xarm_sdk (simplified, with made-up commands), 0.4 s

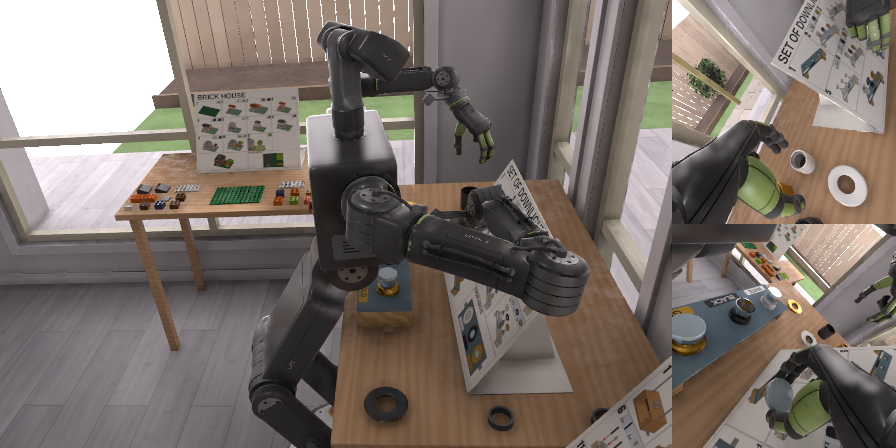R 265 -12 971, -1 -1 -100, -8 100 0, 41, tips 15 17 124, 24 73 125, 7 74 125, -10 42 56, -22 42 51. L 385 339 1059, 0 1 -100, -64 77 1, 65, tips 15 -6 124, 23 -87 125, 7 -87 125, -10 -40 65, -22 -39 59. Base. Camera -35 -1089 1752, 1 85 -52, 99 -7 -8
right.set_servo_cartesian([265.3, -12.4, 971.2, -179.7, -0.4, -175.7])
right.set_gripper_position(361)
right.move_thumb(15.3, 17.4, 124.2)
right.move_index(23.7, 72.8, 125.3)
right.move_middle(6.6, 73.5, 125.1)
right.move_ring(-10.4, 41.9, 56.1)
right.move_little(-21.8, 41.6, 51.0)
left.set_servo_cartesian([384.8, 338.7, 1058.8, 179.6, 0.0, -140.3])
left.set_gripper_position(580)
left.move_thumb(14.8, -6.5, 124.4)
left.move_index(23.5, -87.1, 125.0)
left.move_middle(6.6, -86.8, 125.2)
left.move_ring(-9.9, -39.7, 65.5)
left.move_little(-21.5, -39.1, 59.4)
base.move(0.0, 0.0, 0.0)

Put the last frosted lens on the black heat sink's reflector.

right.set_servo_cartesian([259.3, -8.9, 973.2, -179.6, -0.1, -175.6])
right.set_gripper_position(228)
right.move_thumb(16.0, 31.4, 122.1)
right.move_index(22.9, 66.9, 124.3)
right.move_middle(6.4, 67.1, 123.3)
right.move_ring(-10.1, 41.7, 56.2)
right.move_little(-21.4, 41.6, 50.9)
left.set_servo_cartesian([378.3, 342.7, 1060.0, 179.9, 0.2, -140.2])
left.set_gripper_position(585)
left.move_thumb(14.9, -6.2, 124.4)
left.move_index(23.4, -87.3, 124.9)
left.move_middle(6.5, -87.5, 125.2)
left.move_ring(-9.9, -39.9, 65.4)
left.move_little(-21.4, -38.9, 59.2)
base.move(-66.2, 51.0, 3.7)
